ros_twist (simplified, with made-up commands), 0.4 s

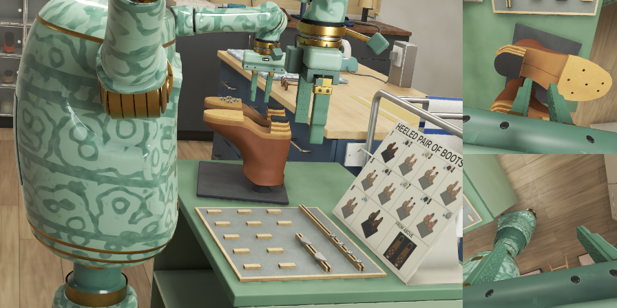R 319 -352 432, 0 0 -100, 0 -100 0, 110. L 370 556 275, -1 1 -100, -100 1 1, 25. Base. Camera 84 -1454 702, 11 95 -28, 99 -8 10

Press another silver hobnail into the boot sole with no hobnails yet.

right_twist: {linear: {x: 0.000, y: 0.000, z: 0.000}, angular: {x: 0.00, y: 0.00, z: 0.00}}
right_gripper: {position: 0.110}
left_twist: {linear: {x: 0.108, y: -0.213, z: -0.020}, angular: {x: 0.00, y: -0.01, z: 0.10}}
left_gripper: {position: 0.025}
cmd_vel: {linear: {x: 0.000, y: 0.000}, angular: {z: 0.000}}
